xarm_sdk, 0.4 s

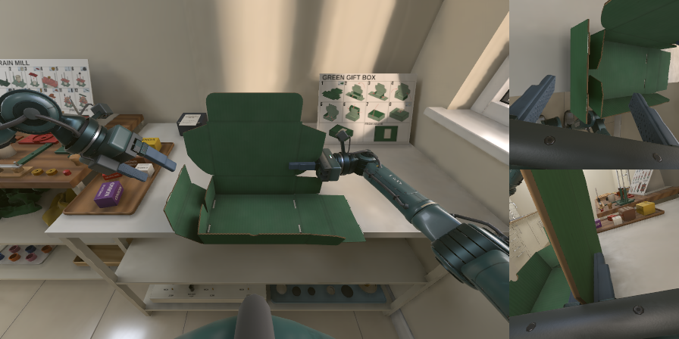R 576 -113 121, 0 100 -3, 100 0 -7, 2. L 461 227 191, 31 -51 -81, -19 -86 47, 92. Base. Head 0 39. Camera 114 0 477, 78 0 -63, 0 -100 0
right.set_servo_cartesian([576.3, -113.3, 121.3, -111.4, -85.9, 21.2])
right.set_gripper_position(19)
left.set_servo_cartesian([461.3, 226.5, 191.3, 149.9, -21.1, -0.6])
left.set_gripper_position(708)
base.move(0.0, 0.0, 0.0)
head.move(0.0, 39.0)

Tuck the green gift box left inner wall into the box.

right.set_servo_cartesian([575.9, -112.4, 115.6, -120.6, -85.1, 30.5])
right.set_gripper_position(0)
left.set_servo_cartesian([462.5, 236.1, 180.6, 146.1, -20.6, -0.7])
left.set_gripper_position(399)
base.move(0.1, 0.0, 0.0)
head.move(-0.1, 39.0)
